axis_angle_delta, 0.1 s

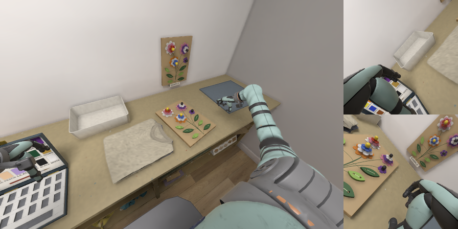R 423 -629 124, 0 0 -100, 99 11 0, 33, tips 13 8 92, 13 71 92, 5 36 62. L 419 205 253, 0 0 -100, -100 0 0, 81, tips 13 10 103, 18 -89 104, 3 -90 105. Base. Head -30 40. Camera 113 -44 608, 60 -38 -70, -50 -87 4

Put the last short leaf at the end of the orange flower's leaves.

done
